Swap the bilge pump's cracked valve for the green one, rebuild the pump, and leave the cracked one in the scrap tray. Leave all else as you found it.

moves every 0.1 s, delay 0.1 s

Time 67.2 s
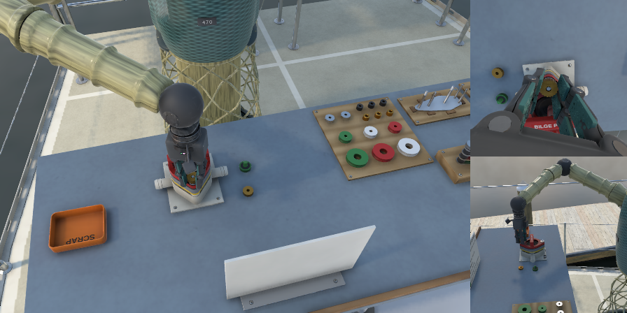C552 R475689382501600500400501496025e370604436

R500498500500449501500
R500498500500452501500
R500498500500458501500
R500498500500470501500
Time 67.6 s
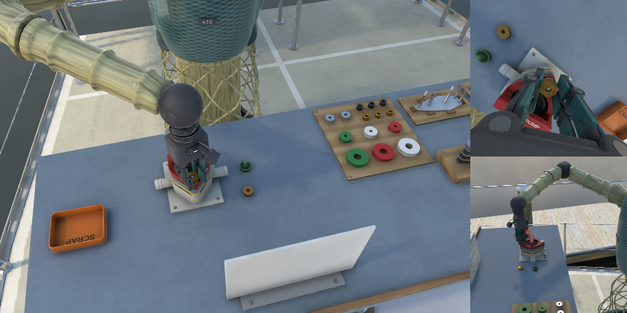C552 R475689382501600500429501429025e369609435

R500498500500486501500
hold
hold
R500498500500500501512
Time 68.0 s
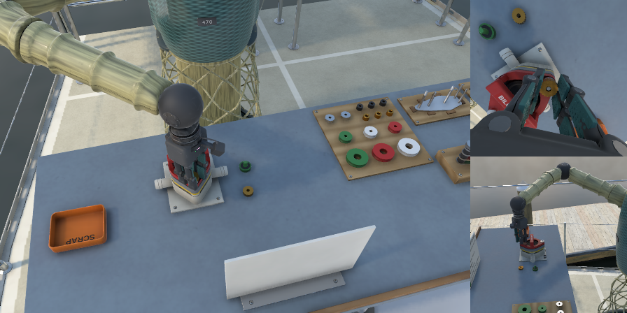C552 R475689382501600500444501417025e369609435

hold
hold
hold
R501501501500503500500
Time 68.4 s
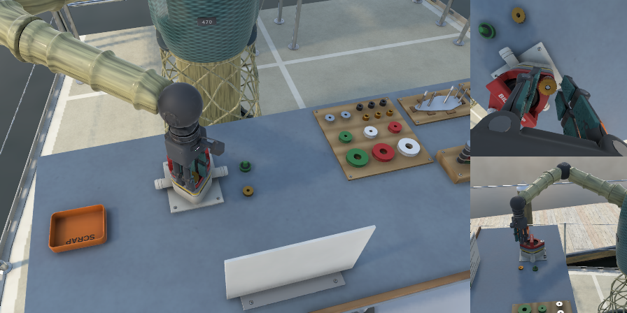C552 R475688382500600500444500417037e369609435

R501500501500516500500
R500500500500531500500
R501500500500542500500
R501499500500548500500
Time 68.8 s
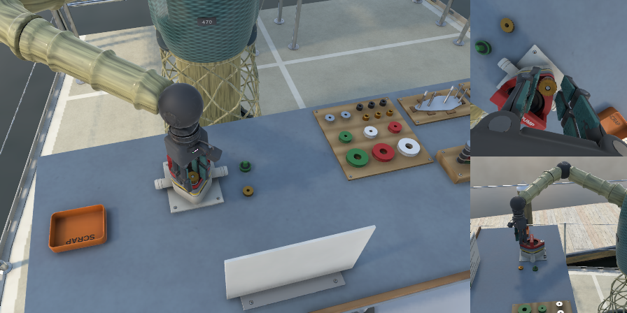C552 R475689382500600500416500446037e370606435

R500499501500550500500
R500500501499551500500
R500500500500551500500
R500499500500551500500
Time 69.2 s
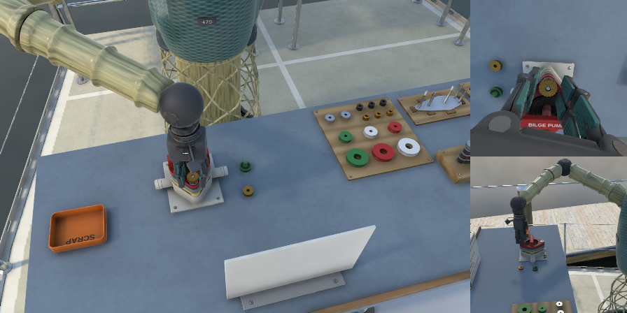C552 R475689382500600500402500520037e372601436

R501499500500551500500
R501499501500551500500
R500500501500551500500
R500500500500553500500
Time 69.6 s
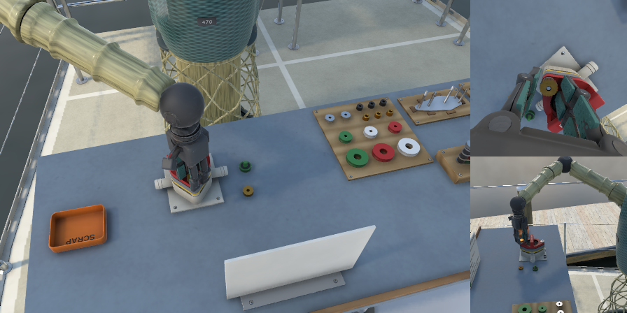C552 R475689382500600500444500583037e375595438

R500500500500553500500
R501499500499553500500
R500499501500553500500
R500499500500554500500
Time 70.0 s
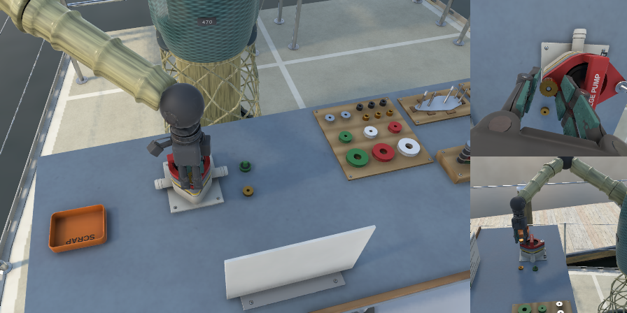C552 R475688382500600500522500598037e378588440

R500500500500554500500
R501499500500553500500
R501499501500553500500
R500499501500553500500e518477508
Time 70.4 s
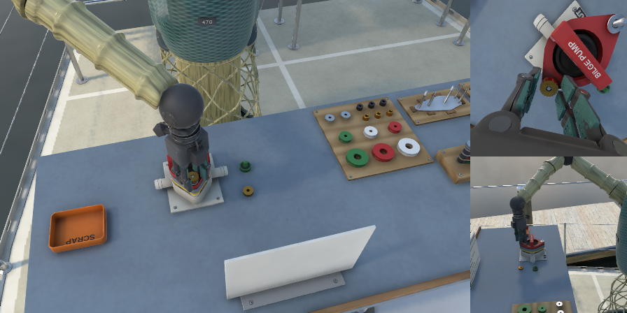C552 R475688382500600501586500550037e384580442

R500500500500553500500
R501500500500553501500
R500500500500553501500
R500499500499553500500
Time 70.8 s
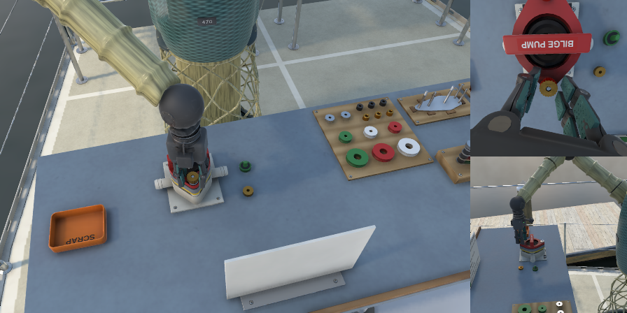C552 R475689382500600501596500472037e393570446

R500499500499554500500
R500499501500553500500e529478512
R501500501500549500500
R501500500500543500500
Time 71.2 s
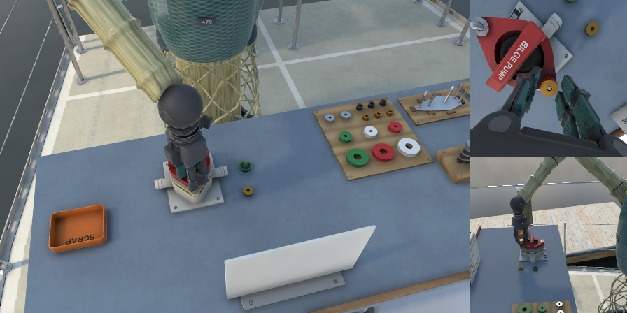C552 R475689382501600500548500412037e405561451

R500499500500528500500
R499500500500512501500
R500500500
R501500500500500500463
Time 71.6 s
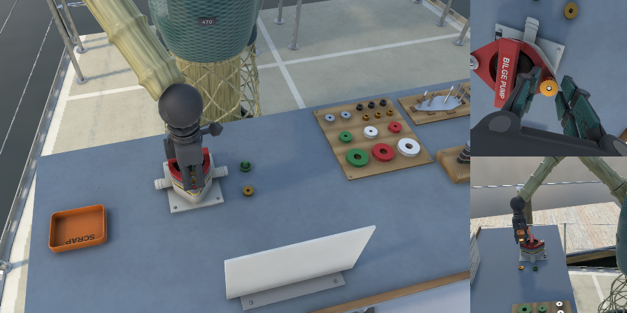C552 R475689382500600500523500403037e409558452

hold
hold
hold
hold
hold
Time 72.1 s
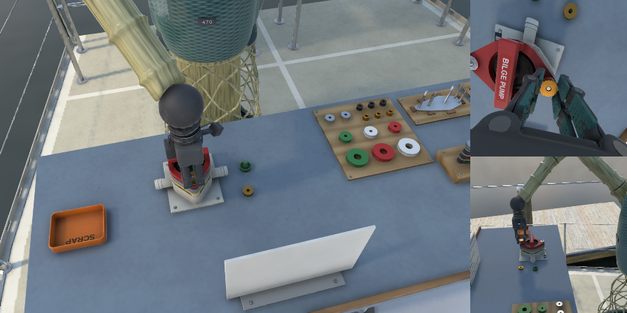C552 R475689382500600500523500403025e409558452

R500499500500484500500
R500499500500467500500
R500499500500456500500
R500499500500450500500e473519489
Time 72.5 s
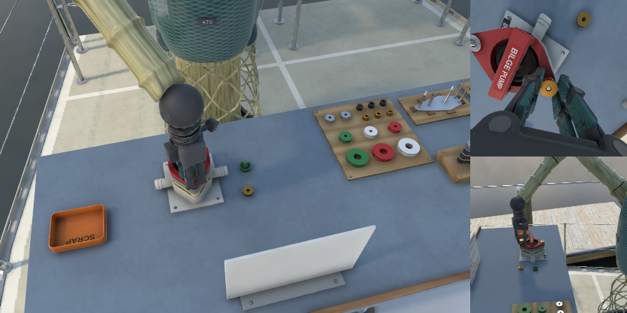C552 R475689382500600500561500421025e402563449

R500499500500447500500
R500499500501446500500
R500499500501447500500
R500499500500447500500
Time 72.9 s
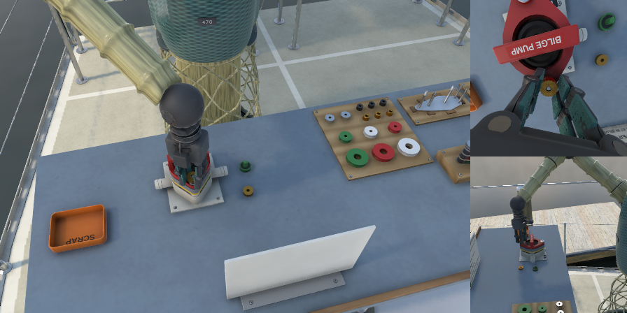C552 R475689382500600500600500490025e390573445

R500499500500447500500e482520492
R500499500501447500500
R500499500501446500500
R500499500500446500500
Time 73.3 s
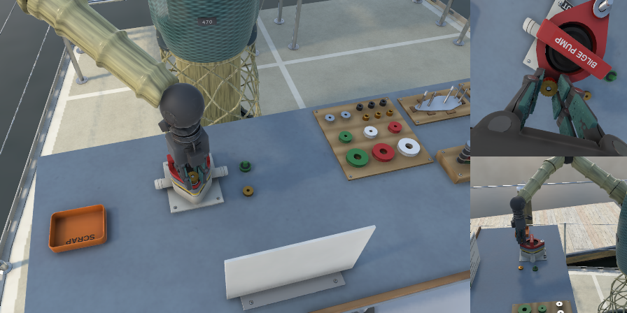C552 R475689382500600500575500566025e383582441

R500499500500447500500
R500499500500446500500
R500499500500447500500
R500499500500447500500
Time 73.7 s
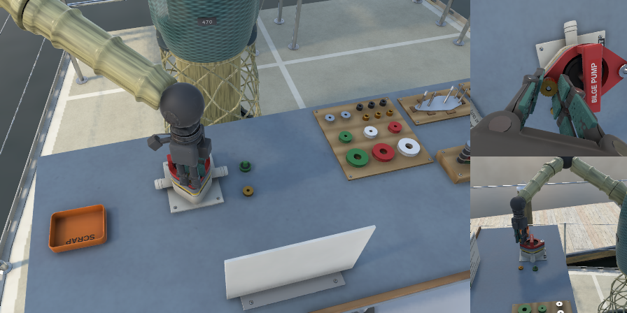C552 R475689382500600500504500600025e377590439

R500499500500446500500
R500499500500446500500
R500499500500448500500
R500499500500449501500
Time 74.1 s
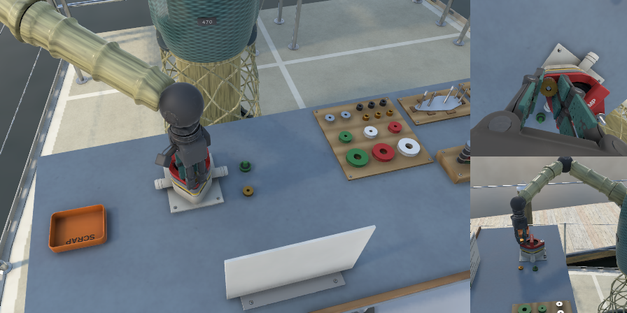C552 R475689382500600500431501572025e373598437

R500499500500449501500
R500499500500449500500
R500499500500449501500
R500499500500449501500
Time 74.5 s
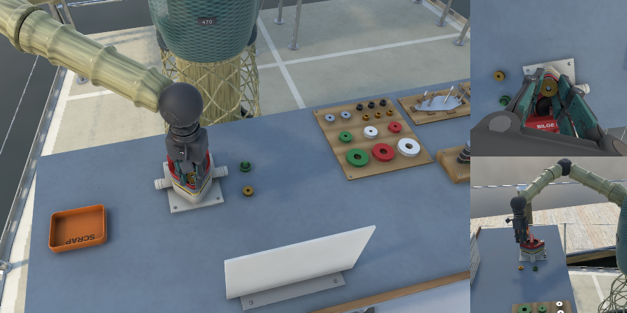C552 R475689382500600500400500503025e371603436

R500499500500449500500
R500499500500449500500
R500499500500453501500
R500499500500458501500
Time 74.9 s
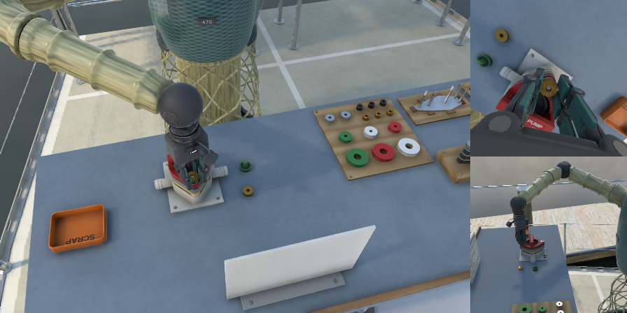C552 R475688382501600500425500434025e369608435

R500499500500472500500
R500499500500488500500
hold
hold
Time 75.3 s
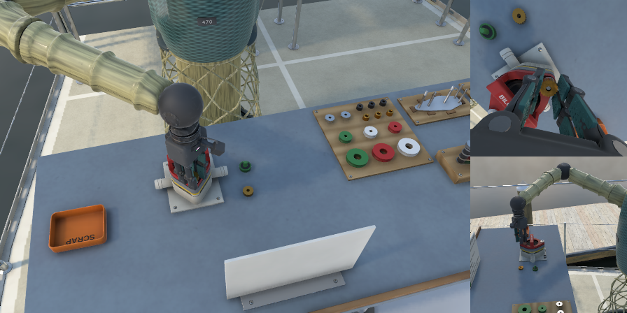C552 R475688382501600500445501417025e369610435

R500499500500500500512
hold
hold
hold
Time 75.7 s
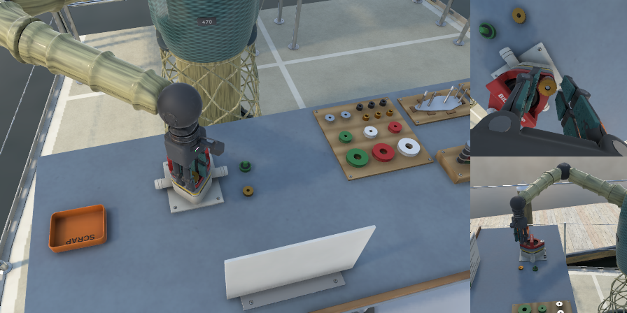C552 R475688382501600500445501417037e368610435

R501500501500504501500
R501500500500518501500
R501500500500532500500
R500500501500542500500
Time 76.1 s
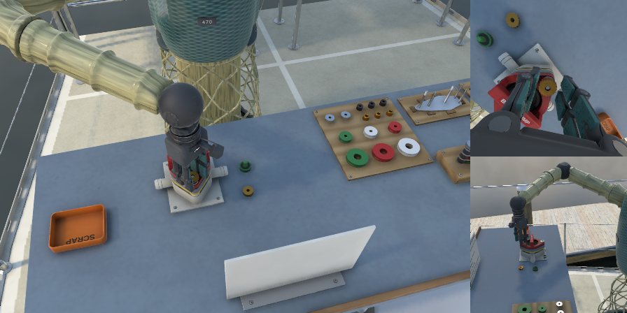C552 R475688382500600500425500434037e369608435

R500499501500548500500
R501499500499550500500
R501500500499551500500
R500500500500551500500
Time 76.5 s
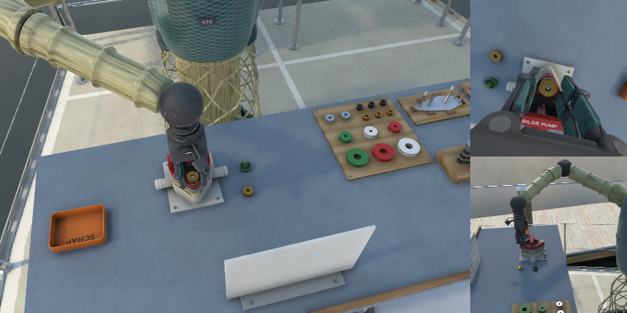C552 R475688382500600499400500503037e371603436

R500499501500551500500
R500500501500551500500
R501499500500550500500
R500500500500551500500
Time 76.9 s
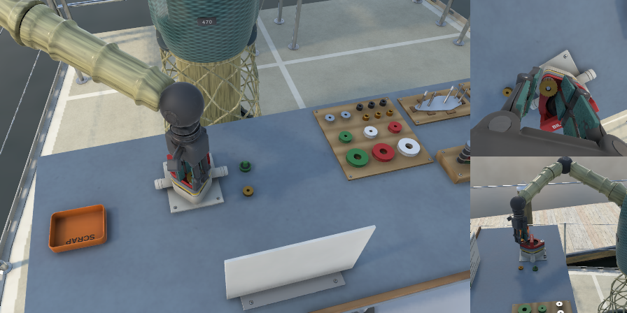C552 R475688382500600500430500572037e374597437

R500499500500552500500
R500499501500553500500
R501499500499553500500
R501500500499554500500
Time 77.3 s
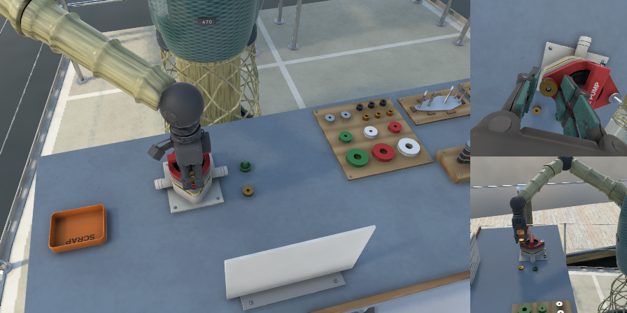C552 R475688382499600500503500600037e377590439

R500500500500553500500
R500500501500554500500
R500499500500554500500
R500499500500553500500
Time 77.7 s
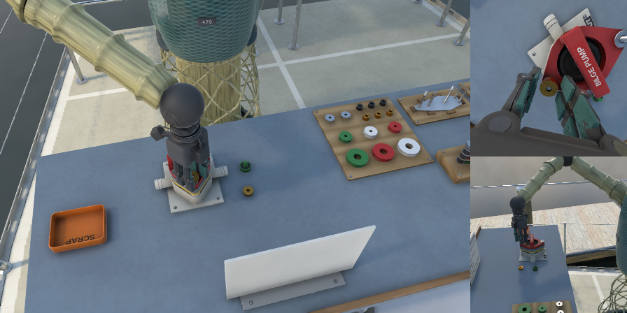C552 R475688382500600501575500566037e382582441

R501499500499553500500
R500500501500553500500e518477509
R500499501500553500500
R500499500500553500500
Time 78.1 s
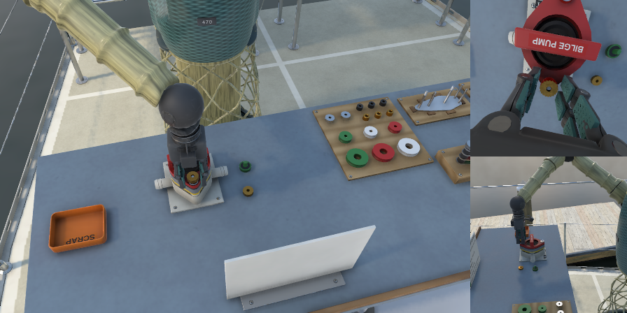C552 R475688382500600500600500491037e390573445

R501500500500553500500
R500500500500554500500
R500500501500553501500
R501499501500548501500
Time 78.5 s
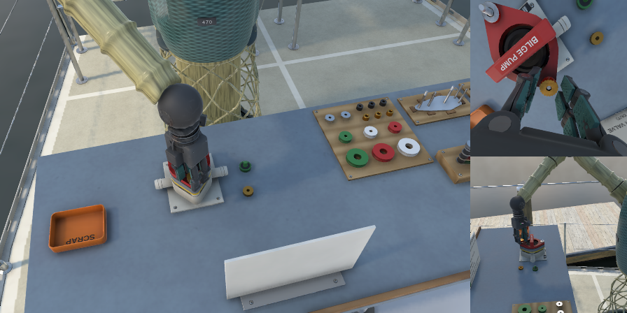C552 R475688382500600501562500422037e400564449

R501499500500542500500e527482511
R500500500500527500500
R500499500500510500500
R500500500500502500500
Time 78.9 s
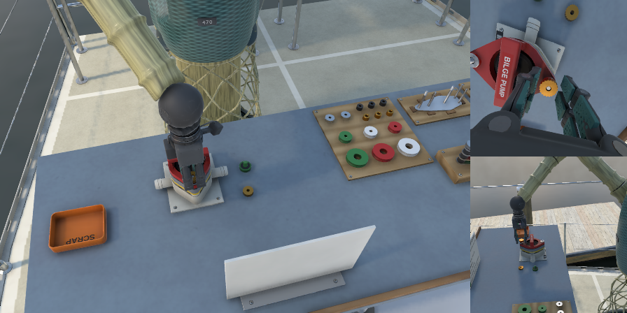C552 R475688382501600500525500403037e408559452

R500500500500500500463
hold
hold
hold
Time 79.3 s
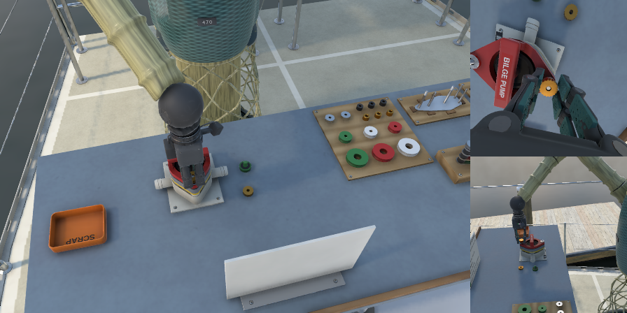C552 R475688382501600500525500403026e408559452

hold
hold
R500500500500484500500
R500500500500467500500
R500500500500456500500
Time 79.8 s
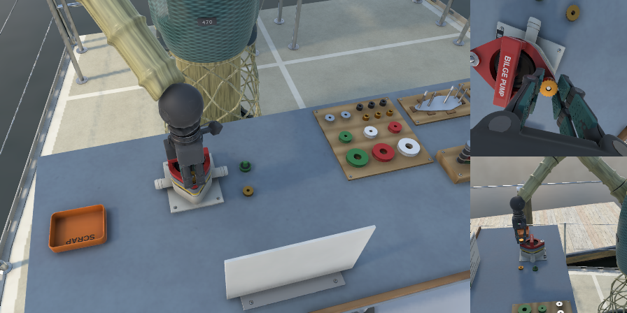C552 R475688382500600500541500409025e403562450

R500500500500450500500
R500500500500447500500
R500500500500446500500
R500500500500447499500
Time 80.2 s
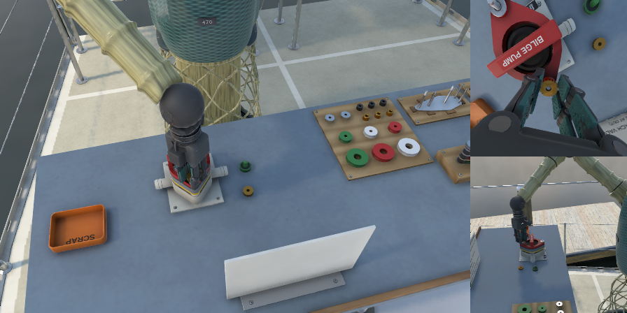C552 R475688382500600500593501462025e392571445

R500499500500447499500e480520492
R500499500500447500500
R500499500500447500500
R500499500501447500500
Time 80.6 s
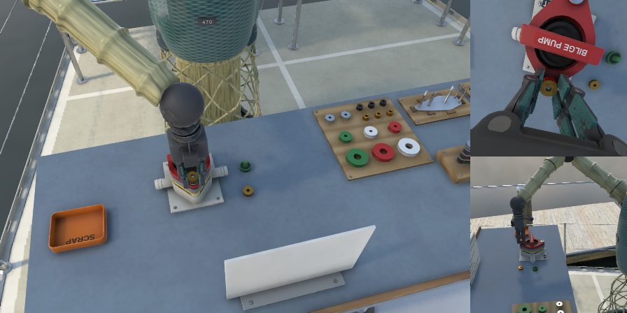C552 R475688382500600500591500541025e384580442

R500499500501447500500
R500499500500447500500
R500499500500447500500
R500499500500447500500
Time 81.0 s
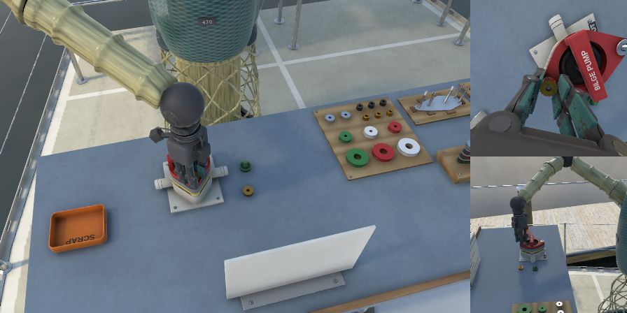C552 R475688382500600500534500594025e378589439

R500499500500446500500
R500499500500447500500
R500499500500447500500
R500499500500447500500
